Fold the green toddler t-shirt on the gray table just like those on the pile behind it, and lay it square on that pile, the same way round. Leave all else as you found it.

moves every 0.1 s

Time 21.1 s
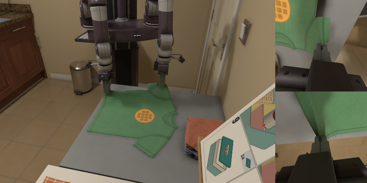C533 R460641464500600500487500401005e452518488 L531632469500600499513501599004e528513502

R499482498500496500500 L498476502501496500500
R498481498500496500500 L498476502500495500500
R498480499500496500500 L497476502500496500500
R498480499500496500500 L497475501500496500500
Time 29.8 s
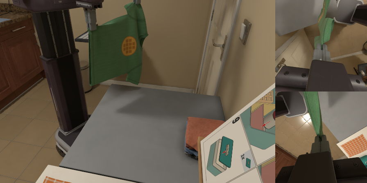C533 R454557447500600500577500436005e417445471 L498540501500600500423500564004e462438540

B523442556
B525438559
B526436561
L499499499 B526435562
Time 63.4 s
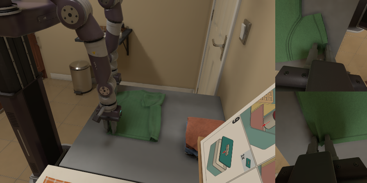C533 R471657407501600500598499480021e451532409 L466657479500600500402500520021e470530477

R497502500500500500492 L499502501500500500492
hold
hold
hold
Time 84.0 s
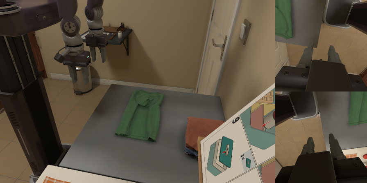C533 R441605426500600500598500479041e432478425 L452604478500600500402500521041e462479470

B492527477
B489536469
B487543462
B485550456
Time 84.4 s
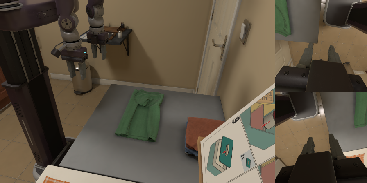C533 R435605439500600500595500470041e427478436 L451604489500600500405500530041e461479479

B483556451
B482561446
B481565443
B481567441
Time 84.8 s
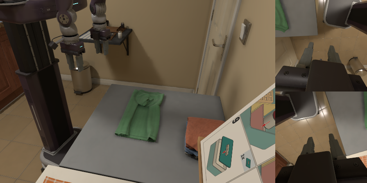C533 R429605455500600500590500457041e420478456 L452604502500600500410500543041e461479492

B480568441
B480568442
B481566443
B483562446
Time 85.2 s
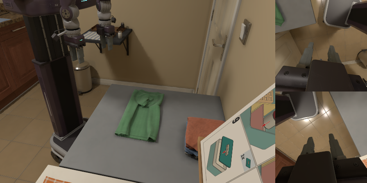C533 R425605480500600500580499440041e417478479 L456604522500600500420500560041e463479508

B483557450
B484551455
B486545460
B489537467
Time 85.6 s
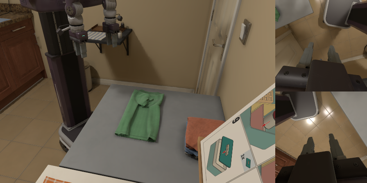C533 R425605496500600500572500430041e417478498 L462604534500600500428500569041e466479520

B491528475
B494519483
B497510491
B499505496
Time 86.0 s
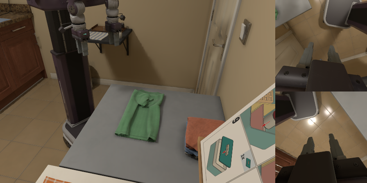C533 R426605502500600500569500427041e417478505 L464604538500600500431500573041e468479525

B501507494
B502515487
B502523479
B503530472
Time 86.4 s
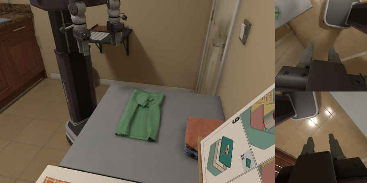C533 R427605503501600500566500425041e420478508 L466604538500600500434500575041e471479526

B504538465
B505545459
B507550454
B508555449
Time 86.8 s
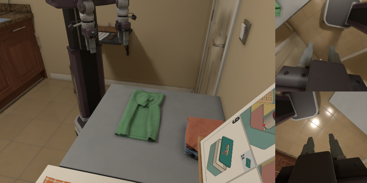C533 R436605513501600500555500417041e428478517 L480604542500600500445500583041e481479529

B508560444
B509564440
B510567438
B510570436
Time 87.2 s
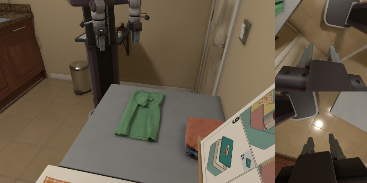C533 R447605522500600500542500409041e441478528 L495604544500600500458500591041e495479530

B510572434
B510572433
B511572433
B511571434
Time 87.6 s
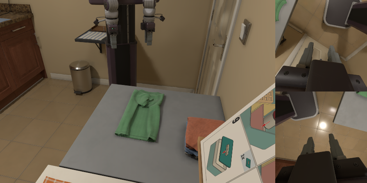C533 R466605531500600500520499402041e458478538 L517604542500600500479500598041e512479529

B510569436
B509566438
B509563441
B508559446
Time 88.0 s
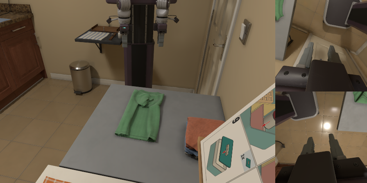C533 R482605536500600500502500400041e476478543 L534604537500600500497500600041e527479525

B507554451
B506548455
B505542461
B504535467
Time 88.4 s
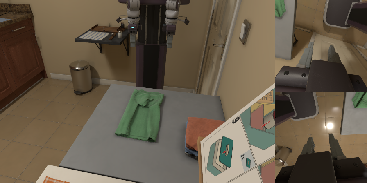C533 R494605537500600500490500401041e490478545 L546605532500600500510500600041e538479521

B503528474
B502521481
B501513488
hold
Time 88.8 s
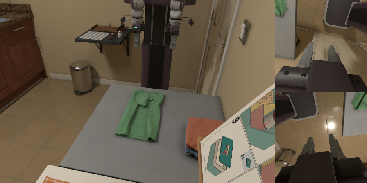C533 R498605537500600500485500401041e496478546 L550605529500600500515500599041e543479518

hold
hold
B503500499
B511501498
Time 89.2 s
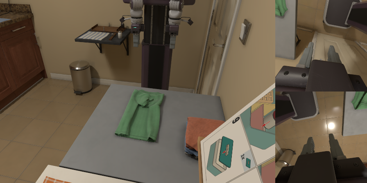C533 R497605537500600499485499401041e496478545 L549604529500600500515500599041e543479518

B522501497
B533502495
B543502493
B551502492
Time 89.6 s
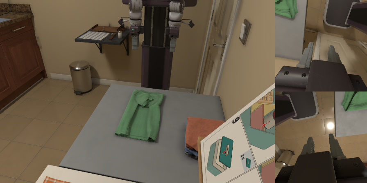C533 R495605522500600499483499401041e494478533 L547604513500600500517501599041e540479505

B557502492
B560503491
B561503491
B559502491
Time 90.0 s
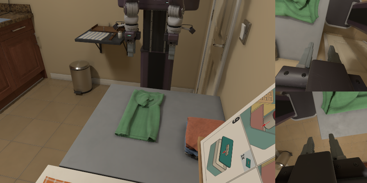C533 R490605497500600500481500402041e489478509 L542605487500600500519500598041e535479480

B555502492
B550502493
B542502494
B531501495
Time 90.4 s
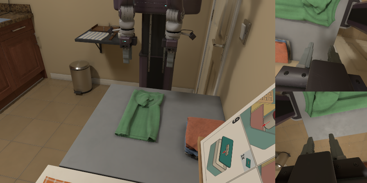C533 R486605478500600500479500402041e485478489 L537605467500600500521500598041e530479459

B520501497
hold
hold
hold
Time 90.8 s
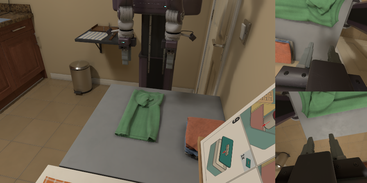C533 R486605476500600500478500402041e484478484 L537604464500600500521500598041e529479454

hold
hold
hold
hold
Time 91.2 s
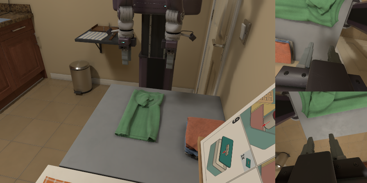C533 R486605475500600500478500402041e484478484 L537605464500600500521500598041e529479453

hold
hold
R500499500 L500499500
R500500496 L499500496
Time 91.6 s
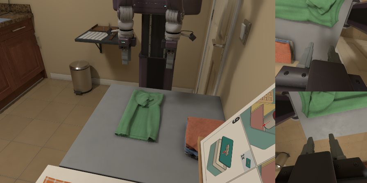C533 R486605475500600500478500402041e484478484 L537604464500600500521500598041e529479453

R500500491 L497500492
R500500488500500500497e500501490 L496500488
R499500484e500500482 L495500485e502499498
R499500481 L494501482e503499496
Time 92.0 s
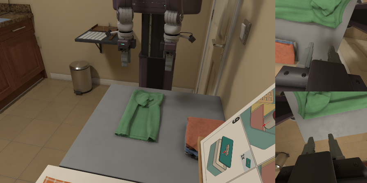C533 R485605469500600500478500402038e484479480 L535605458500600500522500598041e530478452

R499500478 L492501479
R499500475 L491500477500500500497
R499500473 L491500475
R498500471 L490501473
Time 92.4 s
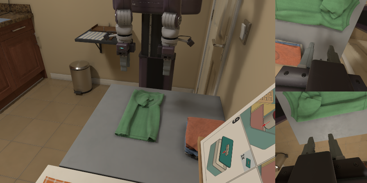C533 R485606458500600500478500402038e483480475 L531605447500600500521500598038e532478450

R498500469 L490502472
R498500468 L490501471
R498500469 L490501472
R498500471 L490501473
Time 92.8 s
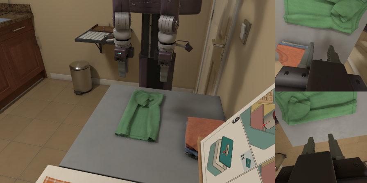C533 R483606444500600500478500402038e481483470 L527606435500600500521499598038e533480447

R498501472 L490501473
R498501471 L490500472
R498500472 L490500473
R498500473500500500497 L491501475
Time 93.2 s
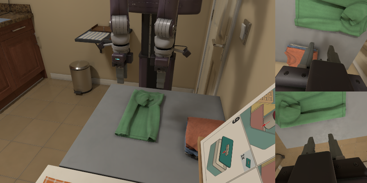C533 R482607432500600500478500402038e480487466 L522607423500600500521500598038e533483444

R499500475499500500497 L492501477
R499500477499500500500 L493500478499500500497
R498500479 L494500480499500500497
R498500481500500500500 L494500481500500500500
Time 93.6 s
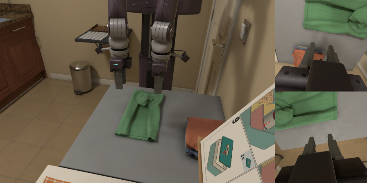C533 R482607421500600500478500402035e480492462 L519607413500600500521500598035e533487442

R498500481501500500500 L493501482501500500500
R498500479502500500500 L493501481502500500500
R497501479502500500500 L494501480502500500500
R497501480503500499500 L494501481503500499500
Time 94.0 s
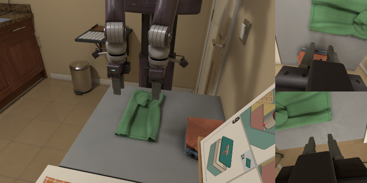C533 R480608413501600504478504402035e479498458 L516608405501600504521496598035e534493439

R498500482503500499500 L494500482503500499500
R498500483502500499497 L494500483503500500500
R498500485502500500500 L495500486502500500500
R499500488502500500500e498506483 L496500489502500500497
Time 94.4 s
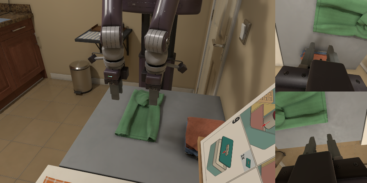C533 R479608405502600509478509403032e478505454 L514608398502600509522491597035e534500437

R499500492502500500500 L497500492
R499500495e498498487 L499500495501500500500
R500498497 L500499498
hold
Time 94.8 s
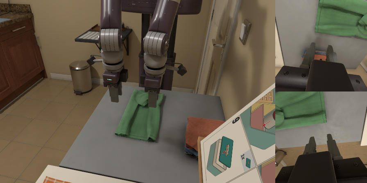C533 R479609403502599510478511403032e477504449 L513608395502599510522490597032e534504437

hold
hold
L500499501
hold
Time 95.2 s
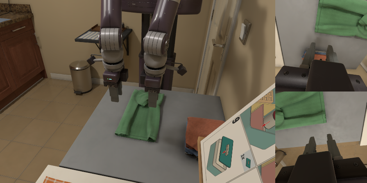C533 R479608403502599510478510403032e478504449 L513608395502599510522490597032e534505437

hold
hold
R500501501 L500501502
R500507501e499511500 L500507502e500511500
R500514502e499518500 L501514501e500518500
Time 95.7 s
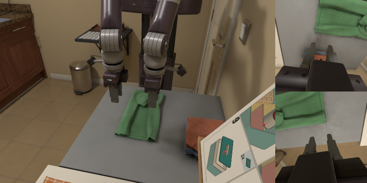C533 R479610403502599510478510403032e478506449 L513610395502599510522490597032e534506437

R500520502e499523500 L501520501e500524500
R500524501e499527500 L500524501e500528500
R500525501e499529500 L500525502e500529500
R501524501e499528500 L500524501e500527500
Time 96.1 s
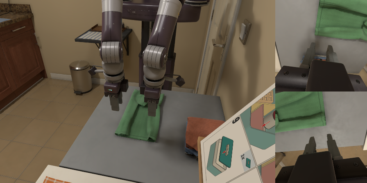C533 R479620403502599510478510403032e477516449 L513620395502599510522490597032e534517437

R501521502e499525500 L500521501e500525499
R500519502e499522500 L501518502e500522500
R500516501e499520499 L501516501e500520500
R500516501e499520499 L501516501e500520499
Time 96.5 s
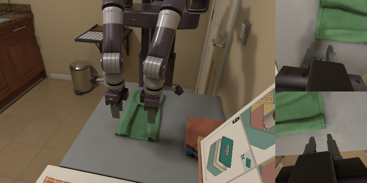C533 R479629403502599510478510403032e478525449 L513629395502599510522490597032e534525437

R500516501e499520500 L500517501e500520499
R500517501e499521500 L500517501e500521500
R500516501e499520500 L500517502e500521500
R501516502e499520500 L500515501e500519500
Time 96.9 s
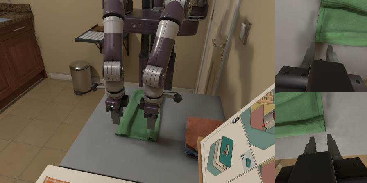C533 R479636403502599510478510403032e477532449 L513636395502599510522490597032e534533437

R501514501e499518500 L501514501e500518500
R500514501e499517499 L501513501e500517500
R500514501e499518499 L500514501e500518500
R500515502e499518500 L500515501e499518500
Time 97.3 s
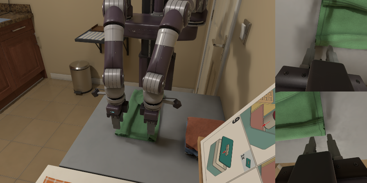C533 R479643403502599510478510403032e478539449 L513643395502599510522490597032e534539437

R500511502e500514500 L500512501e499514499
R500505501e499510499 Le499508499
hold
L501499502
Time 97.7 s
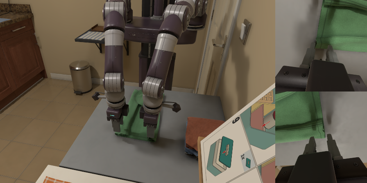C533 R479646403502599510478510403032e478542449 L513646395502599510522490597032e534542437

hold
hold
R500503502 L500503501
R501506502 L501506501
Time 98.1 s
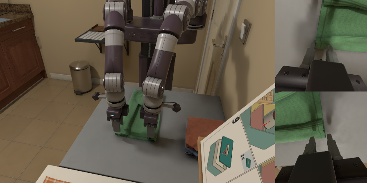C533 R479647403502599510478510403032e478542449 L513647395502599510522490597032e534543436

R501510503 L501510502
R501513504 L501512502
R500513504 L502513502
R500511502 L501511501
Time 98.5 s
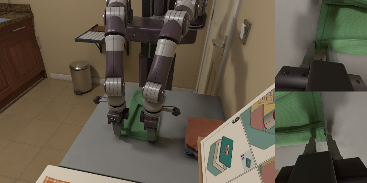C533 R479652404502599510478510403032e478547449 L514652396502599510522490597032e534548437

R500509502 L501509502
R501506501 L500506501
R500504501 L501505502
R500503501 L501503501
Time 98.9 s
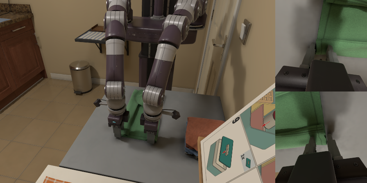C533 R479655404502599510478510403032e478550449 L514655396502599510522490597032e535551437

R500502502 L500502501
R500501502 L500502501
R500500501
hold
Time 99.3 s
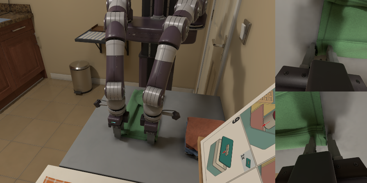C533 R479656404502599510478510403032e478551449 L514656396502599510521490597032e535552437

hold
hold
R500501501
R500502501500500499494 L500502502500500500494
hold
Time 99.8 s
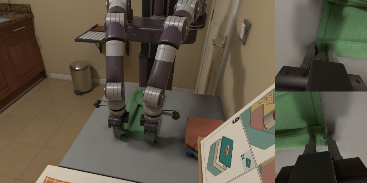C533 R479656404502599510479510403030e477552449 L514656396502599510521490597026e535553437

hold
hold
R500501501500500501494 L501502501500500500495
hold
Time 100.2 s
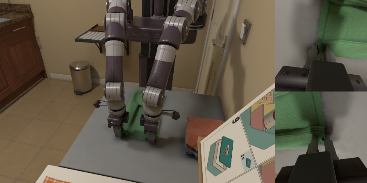C533 R479656404502599510479510403021e477552449 L514656396502599510521490597021e535553437

hold
hold
R500502501500500500494 L500502501500500500494
hold
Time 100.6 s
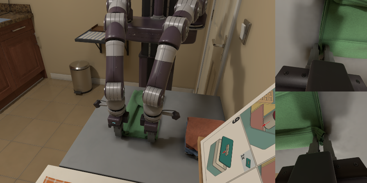C533 R479656404502599510479511403015e477552449 L514656396502599510521489597016e535553437

hold
hold
R500502501499500500495 L500502501499500500494
hold
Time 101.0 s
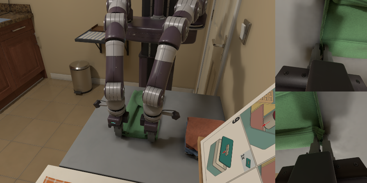C533 R479656404503599510479510403011e477552449 L514656396502599510521489597011e535553437

hold
hold
R500502501500501501496 L501502500500500500497
hold
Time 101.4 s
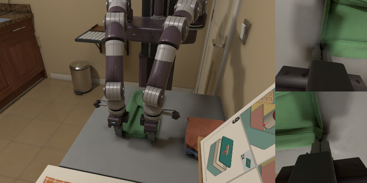C533 R479656404503599510478510403005e477552449 L514656396502599510521490597008e535553437

hold
hold
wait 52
R500500502 L501501501
R500498502 L501499502
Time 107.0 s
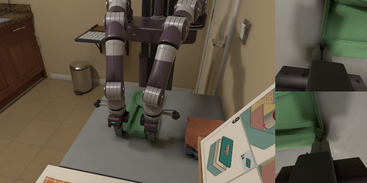C533 R479656404502599510478510403005e477551449 L514655396502599510521489597008e535553437

R500495503 L501495502499500500500
R501491504499500501500 L501491504498500500500
R501486504498500501495 L501487505
R501484505 L501485505498500500500
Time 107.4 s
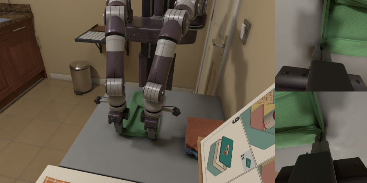C533 R480652405501600508478508403003e478546449 L514652397502600508521492597006e534546437

R501483505498499501500 L501484505498500499495
R501484505 L501484505498500499500
R501484504498500501500 L501484505498500500500
R501484505 L501484505
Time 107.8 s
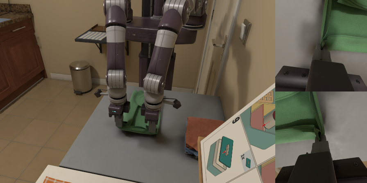C533 R480646407500600505478505403003e479536450 L514645398502600505521495598004e533537437

R502484506498500501500 L502485506498500500500
R502485508498500500500 L502485507498500501500
R502484509498500500500 L502484509498500501500
R502483510497500500500 L502483510498500501500
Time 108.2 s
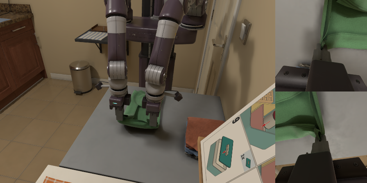C533 R481639409500600502478502402003e479527451 L515639401501600501521498598004e534528439

R502483511497500500500 L502483511497500501500
R502484511497500500500 L503484512497500501500
R502484512497500500500 L503484512497500502500
R503485512497500500500 L503484512497500502500
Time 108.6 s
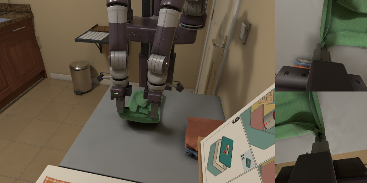C533 R482632414500600497478497402003e480518454 L516632406498600497521504598004e534518442

R503486512497500499500 L503485512497500501500
R502487512496500499500 L503487512497500501500
R502489513496500500500 L502489512497500502500
R503489513496500500500 L503490513497500502500
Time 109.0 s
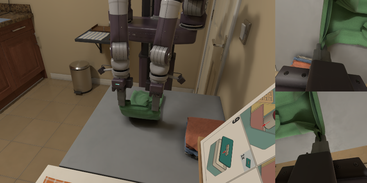C533 R483627419500600491478491403003e480510458 L517627411496600492521509597004e535510445

R504490514496500500500 L503489514497500502500
R504490515496500499500 L503489516496500502500
R503490516495500499500 L503490516495500503500
R503490516495500499500 L504491516496500503500
